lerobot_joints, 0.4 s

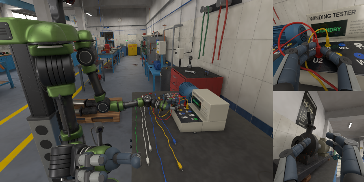R joints 70 -8 136 79 -49 0, 339 -610 1340, 43 -69 58, -90 -35 26, 40, tips 0 -29 145, 12 28 147, -12 28 146. L joints 1 5 94 -119 37 -160, 724 191 1038, 99 14 -5, 13 -97 -22, 10, tips 0 13 143, 12 -14 145, -12 -13 146. Torso joints 682. Base. Camera 364 -784 1531, 4 94 -35, 100 -5 -3
{"right_j1.pos": 69.6, "right_j2.pos": -8.2, "right_j3.pos": 136.3, "right_j4.pos": 78.7, "right_j5.pos": -49.5, "right_j6.pos": -0.1, "right_grip.pos": 32, "right_thumb_x.pos": 0.0, "right_thumb_y.pos": -29.4, "right_thumb_z.pos": 145.1, "right_index_x.pos": 11.5, "right_index_y.pos": 28.2, "right_index_z.pos": 146.7, "right_middle_x.pos": -11.5, "right_middle_y.pos": 28.0, "right_middle_z.pos": 146.3, "left_j1.pos": 0.9, "left_j2.pos": 4.6, "left_j3.pos": 93.6, "left_j4.pos": -119.0, "left_j5.pos": 36.9, "left_j6.pos": -159.5, "left_grip.pos": 8, "left_thumb_x.pos": 0.0, "left_thumb_y.pos": 13.3, "left_thumb_z.pos": 142.9, "left_index_x.pos": 11.5, "left_index_y.pos": -14.1, "left_index_z.pos": 144.8, "left_middle_x.pos": -11.5, "left_middle_y.pos": -13.1, "left_middle_z.pos": 145.7, "t1.pos": 681.8, "forward.pos": 0.0, "left.pos": 0.0, "turn_left.pos": 0.0}

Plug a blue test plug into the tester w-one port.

{"right_j1.pos": 69.6, "right_j2.pos": -8.2, "right_j3.pos": 136.2, "right_j4.pos": 78.8, "right_j5.pos": -49.5, "right_j6.pos": -0.1, "right_grip.pos": 32, "right_thumb_x.pos": 0.0, "right_thumb_y.pos": -29.3, "right_thumb_z.pos": 145.1, "right_index_x.pos": 11.5, "right_index_y.pos": 29.0, "right_index_z.pos": 146.7, "right_middle_x.pos": -11.5, "right_middle_y.pos": 27.9, "right_middle_z.pos": 146.4, "left_j1.pos": -2.6, "left_j2.pos": -1.7, "left_j3.pos": 100.8, "left_j4.pos": -116.8, "left_j5.pos": 32.8, "left_j6.pos": -157.9, "left_grip.pos": 33, "left_thumb_x.pos": 0.0, "left_thumb_y.pos": 29.7, "left_thumb_z.pos": 145.0, "left_index_x.pos": 11.5, "left_index_y.pos": -29.0, "left_index_z.pos": 146.5, "left_middle_x.pos": -11.5, "left_middle_y.pos": -28.9, "left_middle_z.pos": 146.9, "t1.pos": 681.8, "forward.pos": 0.0, "left.pos": 0.1, "turn_left.pos": 0.0}
